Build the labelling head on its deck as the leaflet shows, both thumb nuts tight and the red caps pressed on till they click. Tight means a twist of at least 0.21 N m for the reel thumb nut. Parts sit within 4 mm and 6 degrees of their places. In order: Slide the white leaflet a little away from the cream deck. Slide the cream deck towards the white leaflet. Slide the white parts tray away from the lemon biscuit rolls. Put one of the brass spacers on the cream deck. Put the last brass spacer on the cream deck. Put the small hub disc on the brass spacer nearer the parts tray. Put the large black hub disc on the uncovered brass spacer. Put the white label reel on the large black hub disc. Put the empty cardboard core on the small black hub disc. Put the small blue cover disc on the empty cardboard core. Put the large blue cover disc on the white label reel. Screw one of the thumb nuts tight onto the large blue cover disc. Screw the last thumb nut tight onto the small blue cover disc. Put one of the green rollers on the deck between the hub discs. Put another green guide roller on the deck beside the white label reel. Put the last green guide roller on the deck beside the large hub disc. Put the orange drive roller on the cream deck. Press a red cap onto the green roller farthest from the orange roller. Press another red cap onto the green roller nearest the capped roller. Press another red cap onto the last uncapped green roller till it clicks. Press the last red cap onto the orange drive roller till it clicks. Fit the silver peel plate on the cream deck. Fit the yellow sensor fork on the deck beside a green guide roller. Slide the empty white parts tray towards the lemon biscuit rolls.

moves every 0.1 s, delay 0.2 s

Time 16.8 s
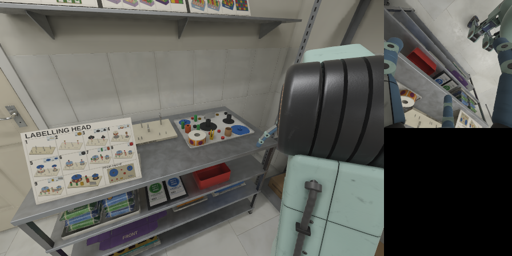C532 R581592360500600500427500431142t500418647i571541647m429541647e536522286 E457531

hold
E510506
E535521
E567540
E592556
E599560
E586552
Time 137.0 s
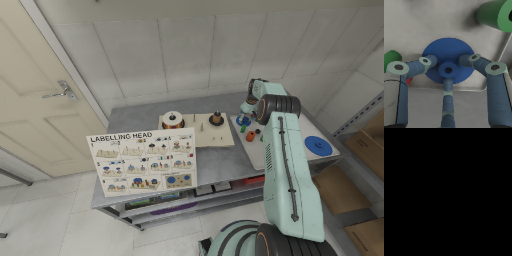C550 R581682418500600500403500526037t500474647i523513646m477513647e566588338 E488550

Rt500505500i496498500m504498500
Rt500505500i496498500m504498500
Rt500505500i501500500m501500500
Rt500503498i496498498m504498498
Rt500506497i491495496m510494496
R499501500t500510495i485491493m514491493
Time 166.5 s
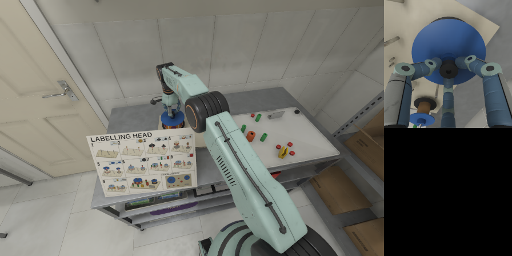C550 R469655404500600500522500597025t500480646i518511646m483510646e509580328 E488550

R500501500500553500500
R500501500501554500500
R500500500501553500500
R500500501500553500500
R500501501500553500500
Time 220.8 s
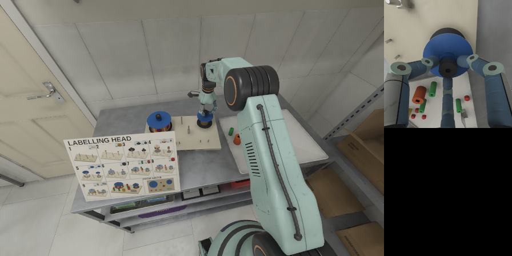C550 R517655407500600501538499593035t500475647i522512647m478512647e534560328 E488550

R500500501500445500500
R500500501500445500500
R500500501500445500500
R500501501500445500500
R499501500500445500500
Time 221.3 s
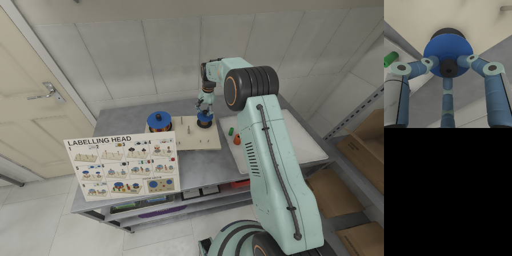C550 R517655408500600500439500580035t500475647i522512647m478512647e534561328 E488550

R499500500500445500500
R499500500500445499500
R500501500500445499500
R499501500500445500500
R499500500500445500500
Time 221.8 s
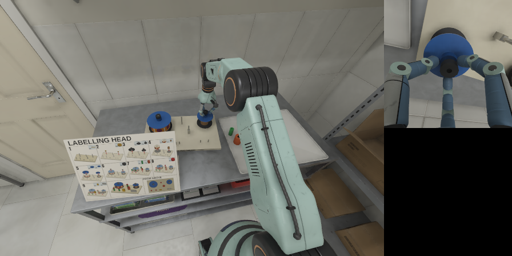C550 R517655408500600500401500488035t500475647i522512647m478512647e533561329 E488550

R499500499500445500500
R500500499500445500500t500505500i495498500m505498500
R500500499500446500500
R500500500500449500500t500505500i495498500
R500500500500468500500t500505500i499499500m505497500
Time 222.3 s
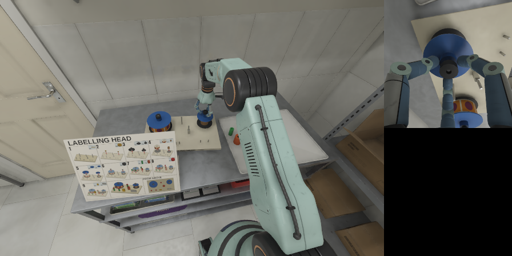C550 R516655408500600500460500408031t500477647i520512647m480512647e533561329 E488550

R500500500500489500500t500502499i497497499m503499499
Rt500506497i492493496m508496496
Rt500508496i489492494m511494494
R500500500500504500500m510495495
R500500500500523500500i490493495
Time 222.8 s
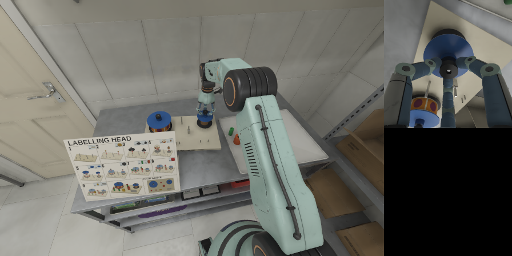C550 R516655408500600500498500400025t500480647i518512647m482510647e533561329 E488550

R500500501500544500500
R500500501500553500500i489494495m509494496
R501500501500555500500t500509496i487493494m510493495
R501500501500555500500t500510496i486493493m511492494
R501500501500555500500i485492493m512491494
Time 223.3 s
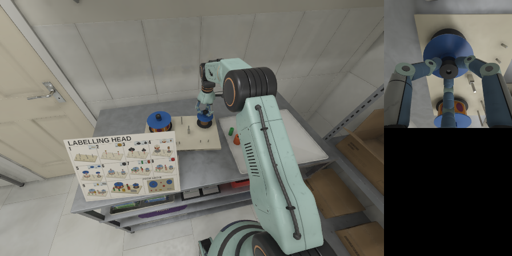C550 R516655408500600500438500422024t500480646i519510647m484511646e533561329 E488550

R501499500500555500500
R501499500500555500500m511491494
R501500500500555500500
R501500500500555500500
R501500500500555500500
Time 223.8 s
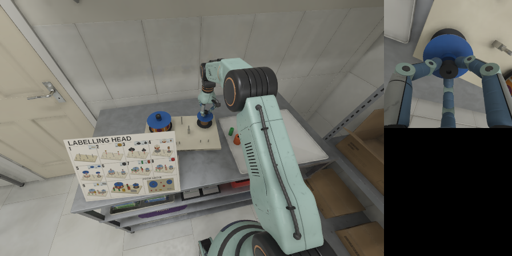C550 R517655408500600500401500514024t500481646i519510647m484510646e534561329 E488550

R501500500500555500500
R501500500500555500500i484493493
R501500500500555500500
R501500500500555500500
R501500500500555500500
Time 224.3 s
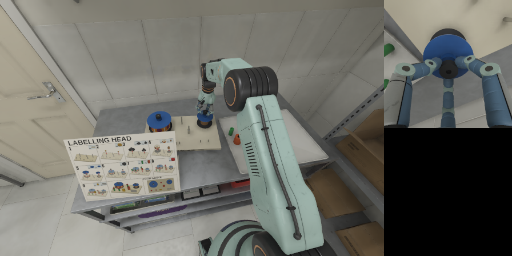C550 R517656407500600500472500596024t500480646i519510647m484510646e534561329 E488550

R500500500501555500500
R500500500501555500500
R500499500500555500500
R500500500500555500500
R500500500500556500500
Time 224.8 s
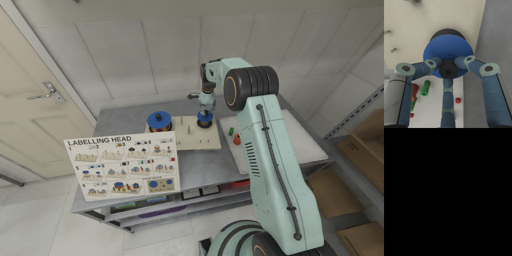C550 R517656407500600500568500573024t500480647i518510647m484510646e534560328 E488550

R500500500500556500500
R500500500500555500500
R500500500500555500500
R500500500500555500500
R500500500500555500500t500508497i489496495m508494496
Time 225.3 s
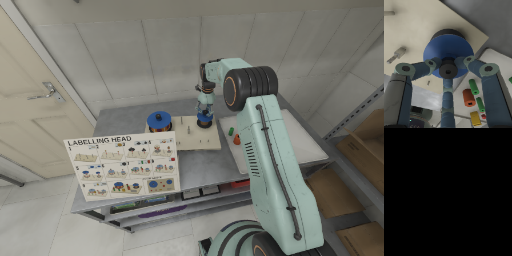C550 R516656407500600500599500488024t500480647i518510647m483509646e533560328 E488550

R500500500500555499500t500503499i496498499m503498499
R500500501500547499500t500499500i501500500m499501500
R500500500500509500500t500497500i503501500m498502500
R500500499500467500500t500495500i504502500m496502500
R500500499500449500500
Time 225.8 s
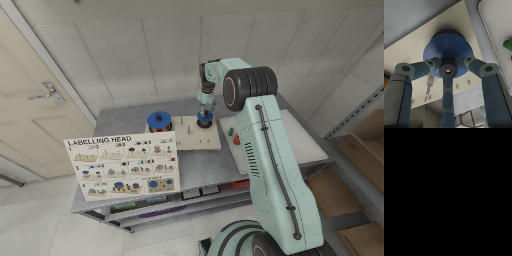C550 R516656408500600500552500414027t500479647i519511647m482511647e533561328 E488550

R500500500500446500500
R501500500500444500500
R501500500500445500500
R501500500500445500500
R501500500500445500500
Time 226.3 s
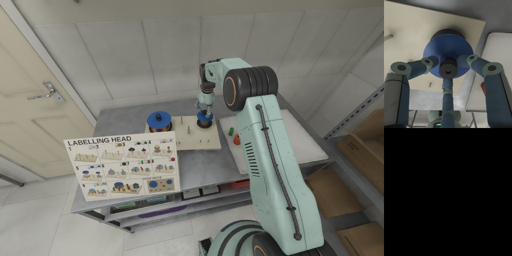C550 R517656407500600500600500493035t500474647i522513647m478512647e533560328 E488550

R501500500500445500500
R500500500500445500500
R500500500499445500500
R500500501499445500500
R501500501500445500500
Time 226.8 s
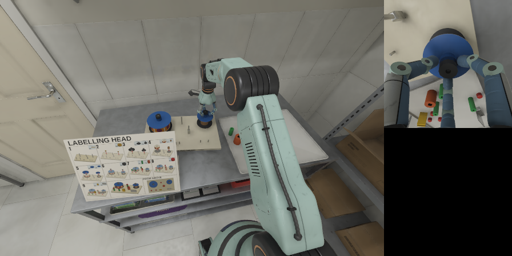C550 R517656407500600501556500583035t500474647i522513647m478512647e533560328 E488550

R501500501500445500500
R500500501500445500500
R499500501500445500500
R499500501500445500500
R500500500500445500500
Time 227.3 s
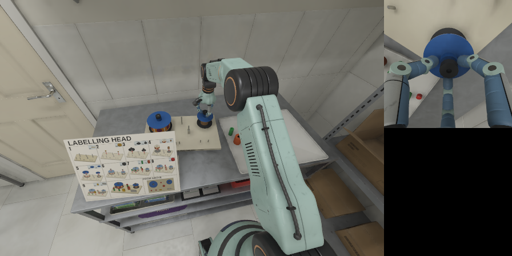C550 R517656408499600500457500590035t500474647i522513647m478512647e534561329 E488550

R500500500500445500500
R499500500500446500500
R499500500500445499500
R499500500500445499500
R499500500500445500500
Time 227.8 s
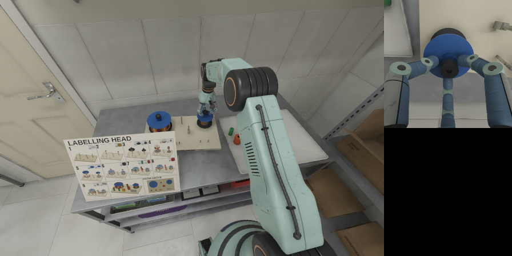C550 R517656408500600500400500498035t500474647i522513647m478512647e533561329 E488550

R499500500500445500500
R500500500500445500500
R500500499500445500500t500506500i495497500m505497500
R500500499500445500500
R499500499500449500500t500506500i494497500m505497500
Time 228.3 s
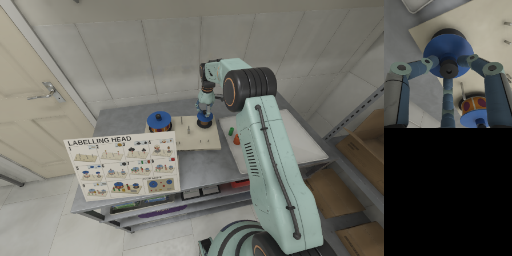C550 R516656408500600500442500418035t500474647i522513647m478512647e533561329 E488550

R499500500500468500500i499499499m501500499
R500500500t500505498i493496497m506497497
Rt500508496i489492494m511495495
R500500500t500508496
R500500500500504500500
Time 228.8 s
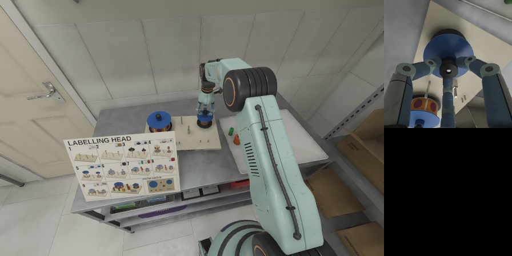C550 R516656408500600500498500400026t500480647i518512647m482510646e533561328 E488550

R500500501500523500500i490492495
R500500501500544500500
R501500501500553500500t500508496i488492494m510494495
R501500501500554500500t500510496i486492493m511492494
R501500501500555500500t500511495i485492492m512491493
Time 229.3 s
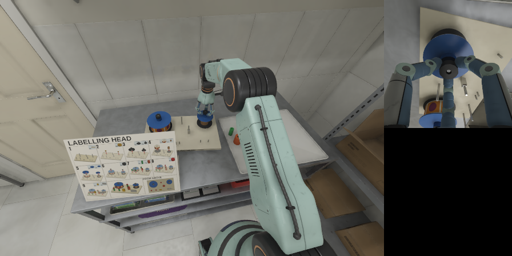C550 R516656408500600500455500411024t500481646i519510647m483510646e533561329 E488550

R501499500500555500500
R501499500500555500500m512492494
R501500501500555500500
R501499500500555500500
R501499500500555500500
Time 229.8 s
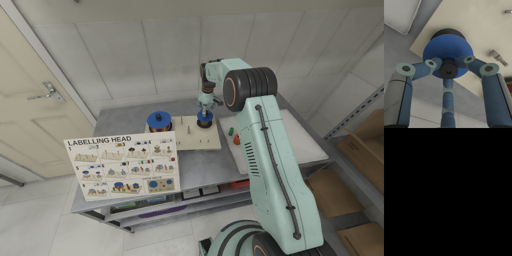C550 R517656408500600500400500493024t500481646i519511647m483510646e534561329 E488550

R501500500500555500500
R501500500500556500500
R501499500500556500500
R501499500500555500500
R500500500500554500500
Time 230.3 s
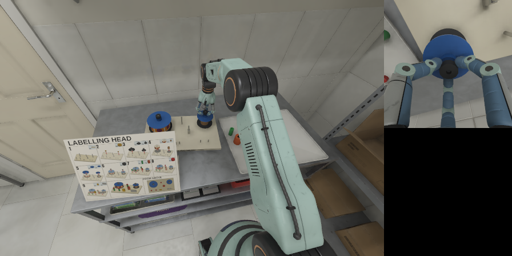C550 R517656408500600500444500583024t500481646i519510647m484510646e534561329 E488550

R500500500500555500500
R500499500500555500500
R500499500501556500500
R500499500501555500500
R500499500500555500500
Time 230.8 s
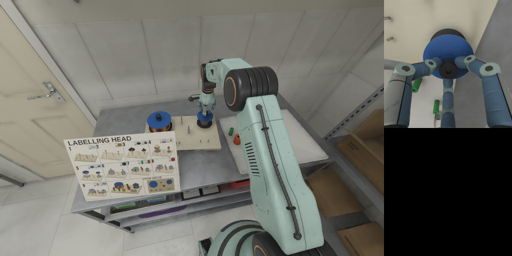C550 R517656407500600500543500590024t500480646i519510647m484510646e534560328 E488550

R500500500500555500500
R500500500500554500500
R500499500500555500500
R500499500500556500500
R500500500500555500500
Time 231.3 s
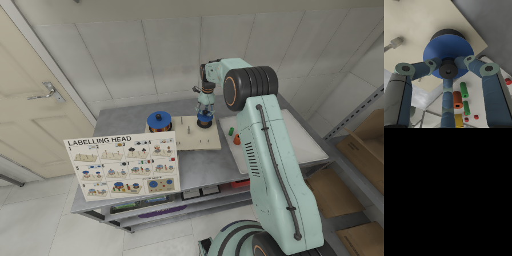C550 R517656407500600500600500509024t500480646i518510646m483509646e533560328 E488550

R500500501500555500500t500508497i489494495m509494496
R500499501500556500500t500503499i496498499m503498499
R500499501501548499500t500499500i501500500m499500500
R500500500500508499500t500497500i503501500m498501500
R500500499500467500500t500496500i504502500m497502500
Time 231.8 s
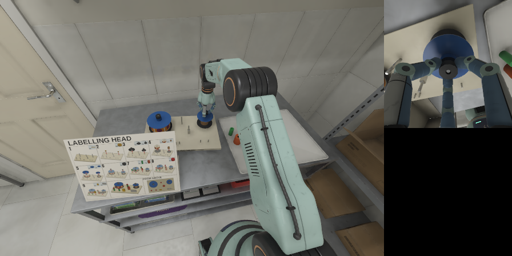C550 R516656407500600500559500419025t500480647i519511647m482510647e533561328 E488550

R500500499500449500500
R501500500500445500500t500498500i501501500
R501500500500445500500t500499500m498501500
R501500500500445500500t500499500
R501500500500444500500
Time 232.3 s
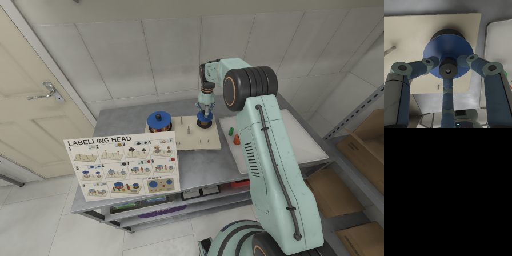C550 R516656407500600500596500472033t500475647i522512647m479512647e533560328 E488550

R501500500500445500500
R500500500499445500500
R500500500499445500500
R500500500500445500500
R501500501500445500500
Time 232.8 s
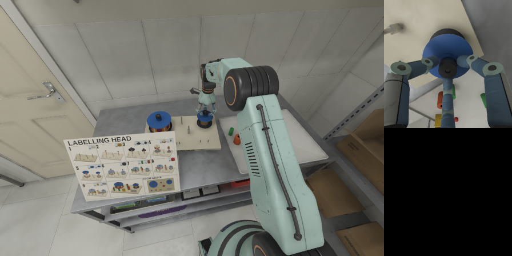C550 R517656407500600500572500569035t500475647i522512647m478512647e533560328 E488550

R501500501500445500500
R500500501500446500500
R500500501500445500500
R500500501500445500500
R500500500500445500500
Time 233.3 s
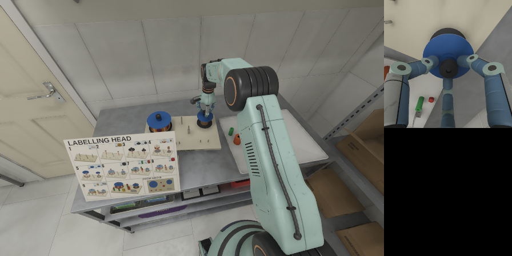C550 R517656408499600500467500594035t500475647i522512647m478512647e534561328 E488550

R499500500500445500500
R499500501500445499500
R499500501500445499500
R499500500500445500500
R499500499500444500500
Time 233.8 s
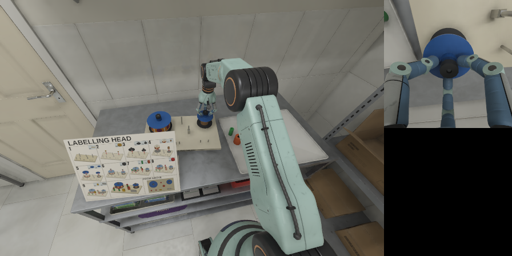C550 R517656408500600500404500530035t500475647i522513647m478512647e533561329 E488550

R500500499500445500500
R499500500500445500500
R499500500500445500500
R499500500500445499500t500506500i495497500m505497500
R500500499500445499500
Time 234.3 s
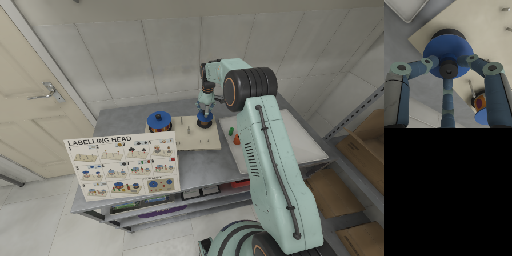C550 R516656408500600500426500432035t500475647i522513647m478512647e533561329 E488550

R500500499500449500500t500506500i495497500m505497500
R500500500500468500500t500501500i500500499m505497500
Rt500504498i496496498m504498498
R500501500500498500500t500508496i490493495m510495495
Rt500509496i488492494m510495494
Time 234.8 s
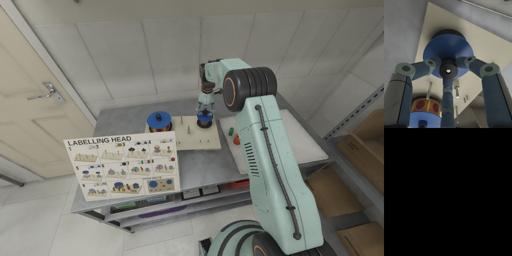C550 R516656408500600500498500400027t500479647i519512647m482510648e533561329 E488550

Ri489492495
R500500500500504500500t500509496i488491494m512494494
R500499500500523500500t500513495i484489492m516492492
R500499501500544500500t500513494
R501500501500554500500t500514494i482490491m516490491
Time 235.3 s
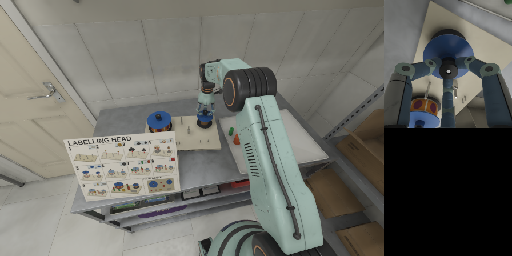C550 R516656408500600500492500400024t500480646i518510647m483510646e533561329 E488550

R501500501500555500500t500515493i479489489m517488490
R501500500500555500500t500517492i476488487m519486488
R501499500500555500500i475487486m520486487
R501499500500555500500t500517491i476487486
R501500501500555500500
